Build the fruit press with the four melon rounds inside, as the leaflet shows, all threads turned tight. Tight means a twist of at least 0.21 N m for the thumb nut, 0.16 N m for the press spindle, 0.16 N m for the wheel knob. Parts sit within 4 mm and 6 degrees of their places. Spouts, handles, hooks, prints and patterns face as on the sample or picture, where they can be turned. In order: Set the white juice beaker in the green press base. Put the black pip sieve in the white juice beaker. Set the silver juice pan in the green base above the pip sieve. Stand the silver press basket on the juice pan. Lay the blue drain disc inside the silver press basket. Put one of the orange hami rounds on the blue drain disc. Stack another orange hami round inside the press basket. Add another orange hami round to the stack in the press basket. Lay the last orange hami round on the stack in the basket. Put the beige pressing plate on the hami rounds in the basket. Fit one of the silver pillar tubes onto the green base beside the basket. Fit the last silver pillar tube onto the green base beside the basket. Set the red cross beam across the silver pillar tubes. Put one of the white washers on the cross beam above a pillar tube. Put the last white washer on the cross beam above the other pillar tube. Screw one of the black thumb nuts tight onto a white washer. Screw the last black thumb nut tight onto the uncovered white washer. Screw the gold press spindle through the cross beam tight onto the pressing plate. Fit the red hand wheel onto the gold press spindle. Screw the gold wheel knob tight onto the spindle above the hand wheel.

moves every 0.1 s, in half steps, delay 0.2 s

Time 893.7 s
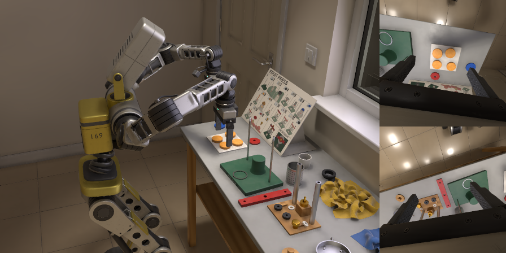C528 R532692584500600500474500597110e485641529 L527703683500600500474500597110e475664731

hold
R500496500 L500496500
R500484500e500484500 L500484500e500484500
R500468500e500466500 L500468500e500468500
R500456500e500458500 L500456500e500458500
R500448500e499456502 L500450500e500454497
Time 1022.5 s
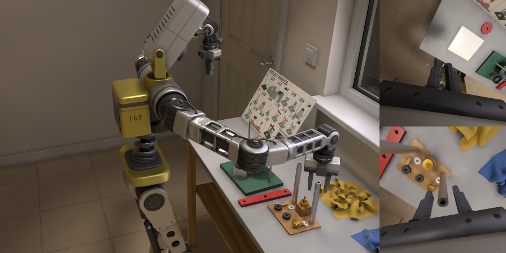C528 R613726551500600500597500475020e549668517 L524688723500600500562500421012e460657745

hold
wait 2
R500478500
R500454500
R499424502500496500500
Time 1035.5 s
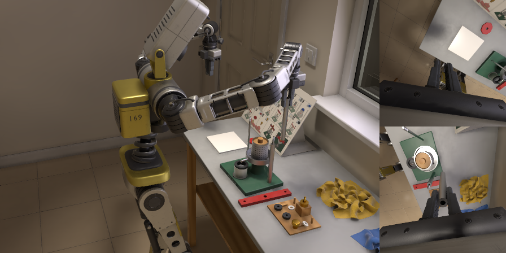C528 R590676629500600501591500541017e562633561 L524688723500600500562500421012e460657745

R426464568500484500500
R428466562500484500500
R433468555500486500500e483474544
R448476541500490500500e484478533
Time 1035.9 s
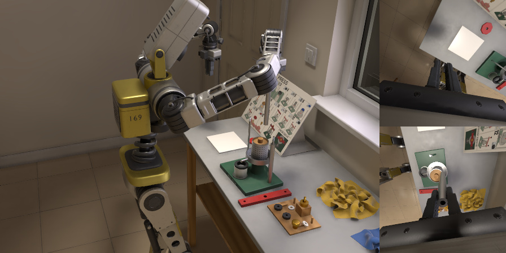C528 R574669643500600500585500553017e559628572 L524688723500600500562500421012e460657745

R464484526502492501500e490486520
R482494512
hold
R500500500
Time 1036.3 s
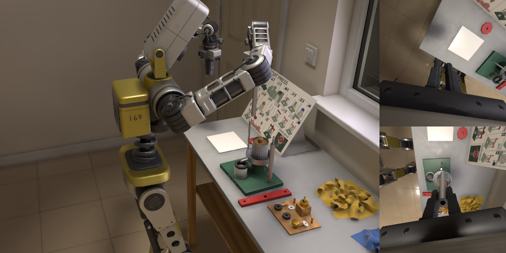C528 R567666648500600501582500557017e557625577 L524688723500600500562500421012e460656745

hold
R500500500
R495504506
R491508513
R491510513
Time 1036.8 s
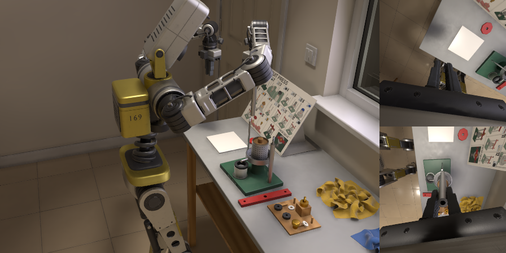C528 R567666649500600501583500556017e557625578 L524688723500600500562500421012e460657745

R493512510
hold
hold
R500500500
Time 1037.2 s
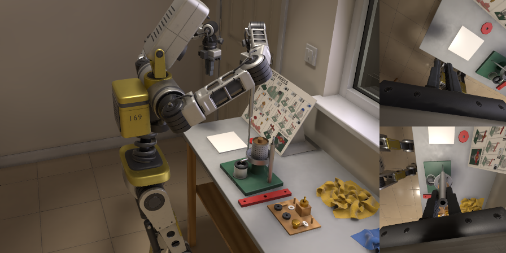C528 R565668651500600501583500556017e557626580 L524688723500600500562500421012e460657745

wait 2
R500504500
R500508500
R500510500
R500510500
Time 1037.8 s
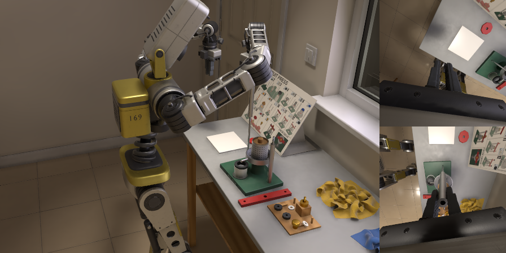C528 R565669651500600501583500557017e557626579 L524688723500600500562500421012e460657745

R500510500
R500510500
R500510500
R500512500
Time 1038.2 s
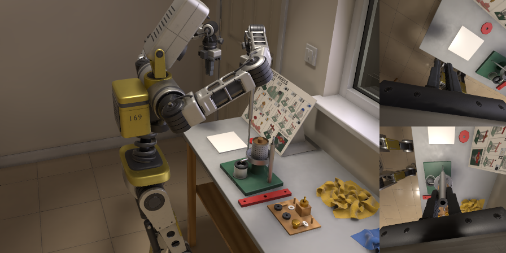C528 R565672651500600501582500557017e558627579 L524688723500600500562500421012e460656745

R500512500
R500510500
R500510500
R500510500
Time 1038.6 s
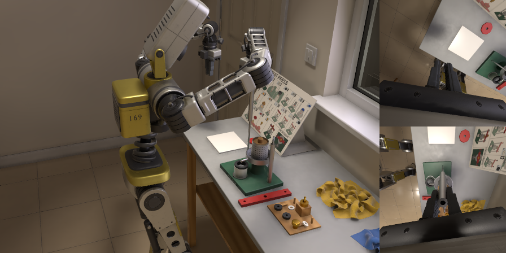C528 R565674651500600501583500556017e558628579 L524688723500600500562500421012e460656745

R500500500
hold
hold
R500500500
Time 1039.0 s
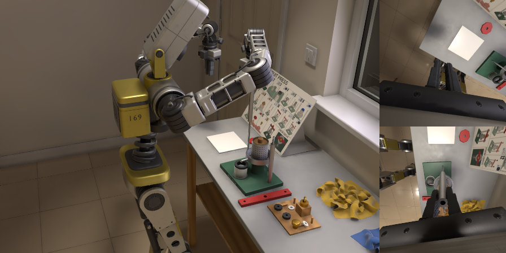C528 R565674651500600501583500556017e559628579 L524688723500600500562500421012e460657745

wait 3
R502500501
R504500501
R503500502
R499500504
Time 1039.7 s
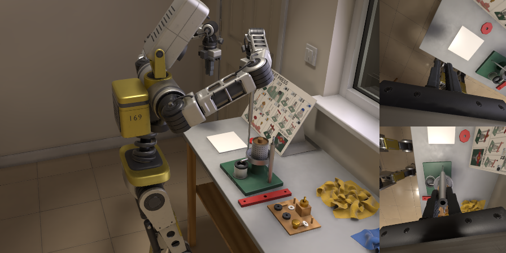C528 R565674651499600501582500557017e559628579 L524688723500600500562500421012e460656745

R495500504
R494500501
R496500499
R498500496
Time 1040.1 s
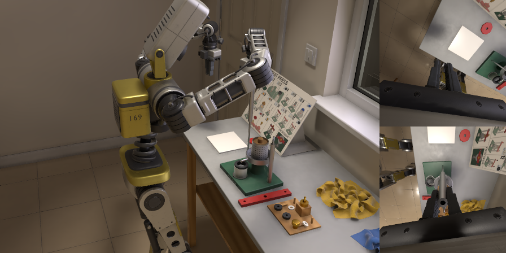C528 R565674651500600500583500556017e558628580 L524688723500600500562500421012e460656745

R499500494
R501502496
R504502498499500502500
R506502499
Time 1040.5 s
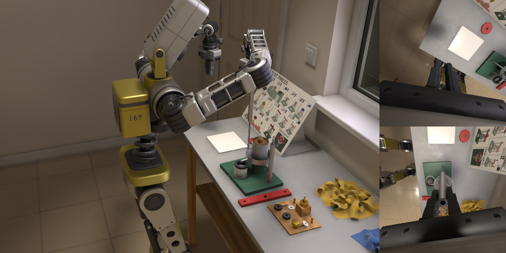C528 R565674651500600501583499556017e559628578 L524688723500600500562500421012e460656745

R505502504
hold
R500504503
R499508502
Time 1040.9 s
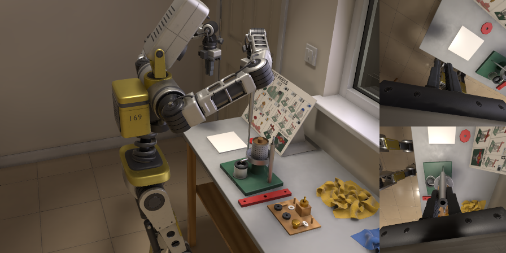C528 R565674651499600500582501557017e559629579 L524688723500600500562500421012e460656745

R497510500
R500500500
hold
R502500501
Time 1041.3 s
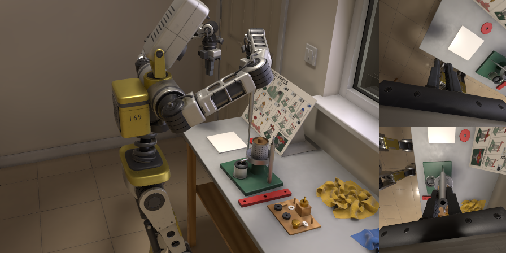C528 R565674651500600500583500556017e559628579 L524688723500600500562500421012e460657745

hold
hold
hold
hold
R504500501
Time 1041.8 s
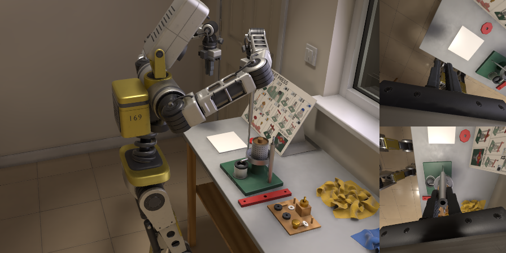C528 R565674651499600501583500556017e559628579 L524688723500600500562500421012e460657745

R503500502
R501500506
R496500505
R493500503
R493500500
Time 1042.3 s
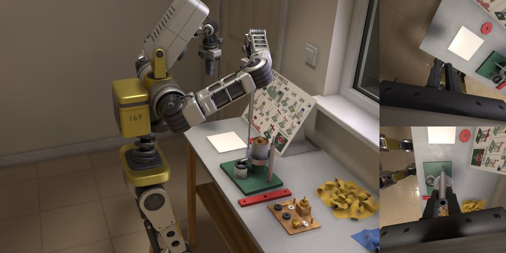C528 R565674651499600500583501556017e558629580 L524688723500600500562500421012e460656745

R495498496
R497498493502500501500
R500500493
R504500495
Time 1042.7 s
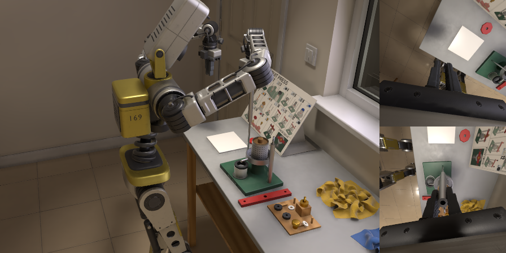C528 R565674651500600501583499556017e559628579 L524688723500600500562500421012e460656745

R507500497
R507500500
R505500504
R502502504
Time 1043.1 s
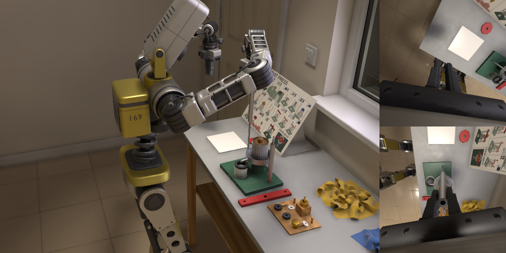C528 R565674650499600501583500556017e559629578 L524688723500600500562500421012e460656745

R499504502
R497506500
R498506499
R498506499
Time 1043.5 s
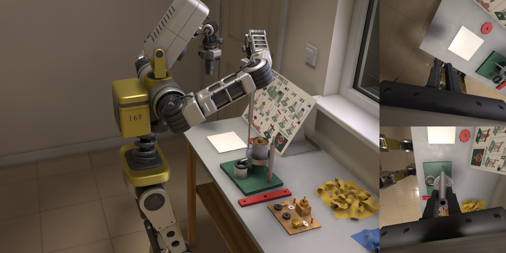C528 R565675651499600501583500556017e559629579 L524688723500600500562500421012e460656745

hold
hold
hold
R500518500
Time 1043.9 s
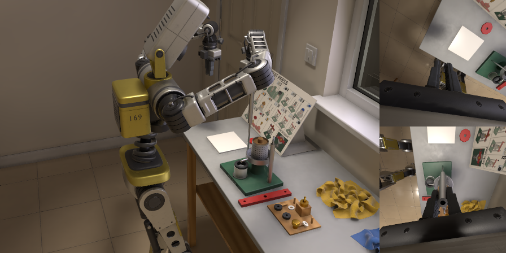C528 R565676651500600501583500556017e559629579 L524688723500600500562500421012e460656745

R500542500
R502566501
R502582501
R501592498
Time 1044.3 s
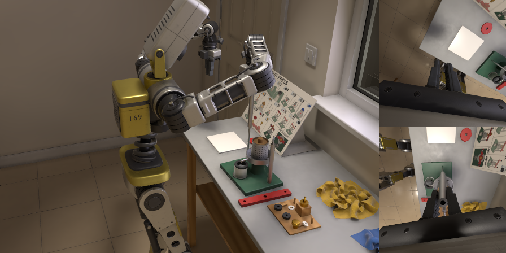C528 R565687651500600501583500556017e561633579 L524688723500600500562500421012e460656745

R501592498
R501594498
R502592501e508536506
R503586500
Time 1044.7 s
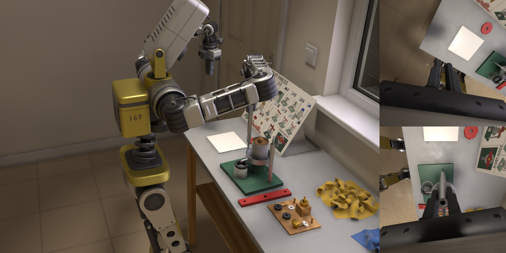C528 R565705651500600501583500556017e564643579 L524688723500600500562500421012e460656745

R503576500
R503556500
R503534500
R503516500
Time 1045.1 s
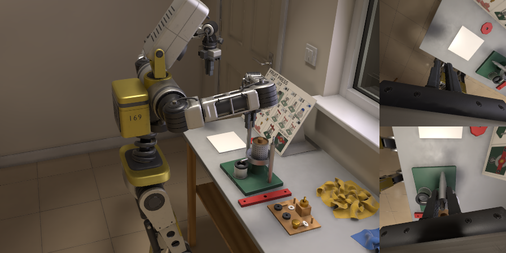C528 R565722651500600501583500556017e565650580 L524688723500600500562500421012e460657745

hold
hold
R500500500
hold
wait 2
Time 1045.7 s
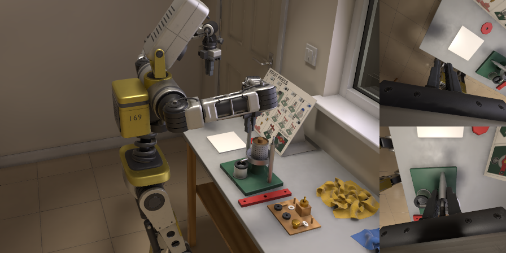C528 R565723651500600501583500556017e565651580 L524688723500600500562500421012e460657745

hold
hold
hold
hold
R500500500500500500515
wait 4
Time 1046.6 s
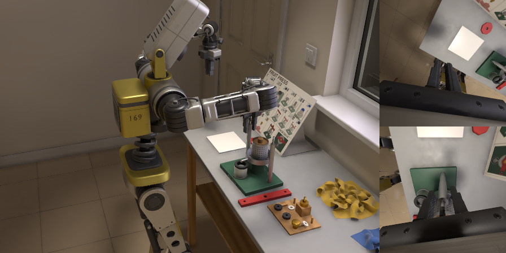C528 R565723651500600501583500556032e565651580 L524688723500600500562500421012e460657745

hold
R500480500
R501458498
R502432497500508500500
R503412490500520500510
R506410467500538500500
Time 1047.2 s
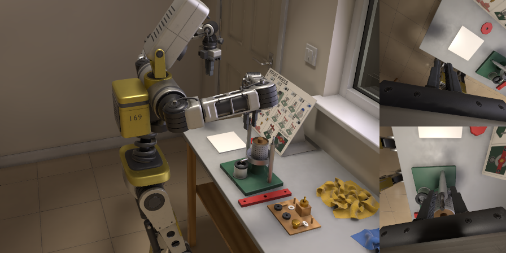C528 R565715651500600501584500554032e565647579 L524688723500600500562500421012e460657745

R509422443500552500500
R513446421500556500500
R515468405499554502500
R516488396499548502500e487486402
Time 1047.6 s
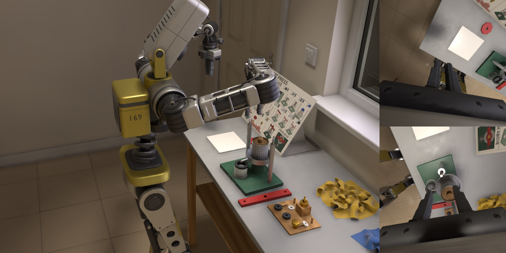C528 R568697636500600501599499517042e564637566 L524688723500600500562500421012e460657745

R517502394497546500500e483494404
R518516397497544500500e479504406
R517528401500544500500
R514546409500548500500
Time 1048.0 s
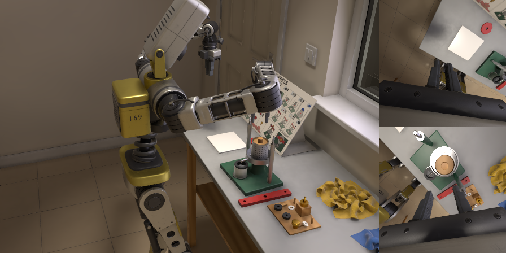C528 R571698616500600500599500486042e560636545 L524688723500600500562500421012e460656745

R515562417500552500500
R513578431500552500500
R511588444497552500500
R506594457497552500500
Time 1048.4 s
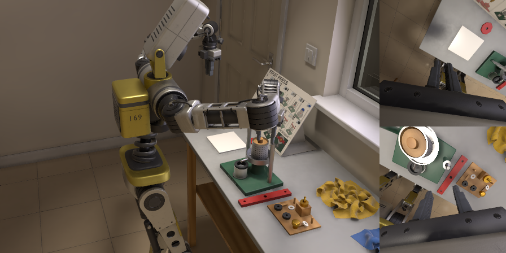C528 R574711598500600501586500450042e555644529 L524688723500600500562500421012e460657745

R506600467500550500500
R505604476501546498500e504536495
R504604481500544500500e510534510
R504598488500542500500
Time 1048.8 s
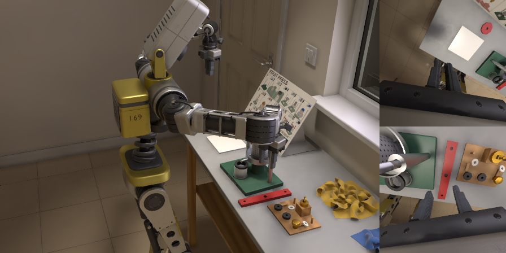C528 R576736589500600500558500419042e555653525 L524688723500600500562500421012e460656745

R502592494501538498500
R500570497500528497500
R500546500500518500500
R502522501500510500500
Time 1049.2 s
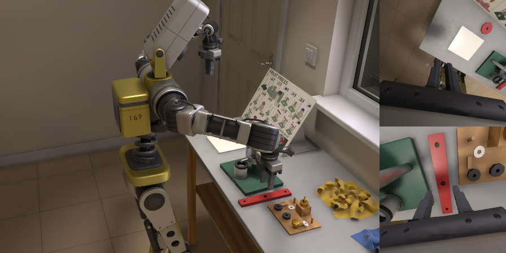C528 R576753588501600500537500407042e558661529 L524688723500600500562500421012e460656745

hold
hold
hold
hold
hold
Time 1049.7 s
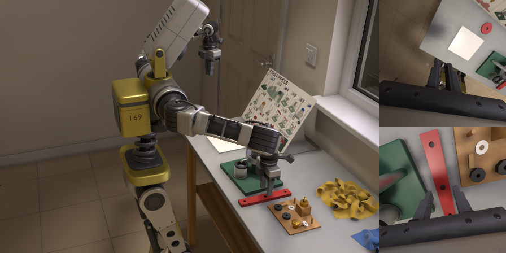C528 R576755588501600500533500406042e558662529 L524688723500600500562500421012e460656745

R501500498
hold
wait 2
R498518499
R497538500
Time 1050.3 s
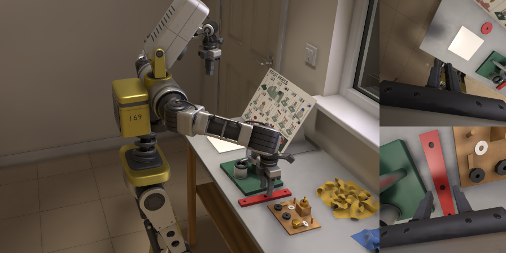C528 R576756588501600500533500406042e558662529 L524688723500600500562500421012e460656745

R499544502
R500538500
R500522500
R500508500
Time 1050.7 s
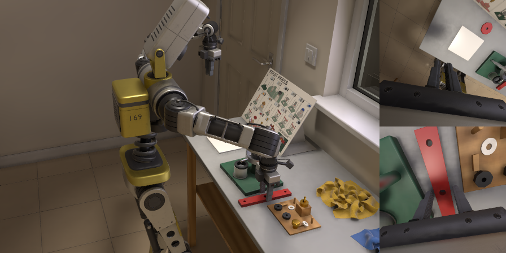C528 R576764588500600500533500406042e559667532 L524688723500600500562500421012e460656745

hold
hold
R500500500500500500460
R500500500500500500460
R500500500500500500467
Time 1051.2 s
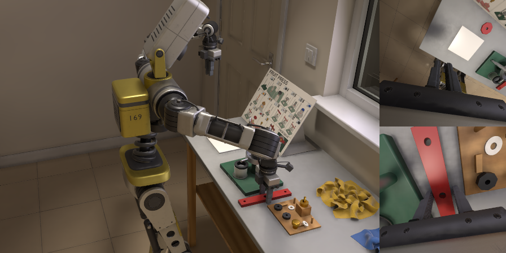C528 R576765588500600500533500406041e559667532 L524688723500600500562500421012e460656745

hold
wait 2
R500482500500498500500e499484494
R503462500501494498500e497474490
R509438504501486498500
